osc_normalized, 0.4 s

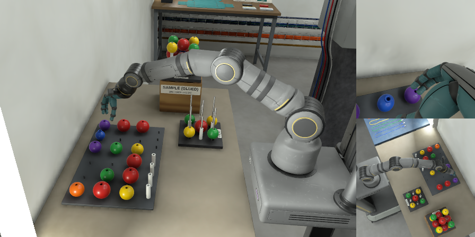R 682 -196 120, 19 19 -96, 63 -77 -3, 45, tips 12 10 105, 18 68 105, 3 69 105. Base. Camera 396 811 747, 3 -85 -53, -100 -6 4

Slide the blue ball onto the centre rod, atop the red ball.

[0.102, 0.015, -0.124, 0.017, -0.040, 0.014, -0.12, 0.000, 0.000, 0.000, 0.000, 0.000, 0.000, 0.000, 0.000, 0.000, 0.000, 0.000, 0.000]
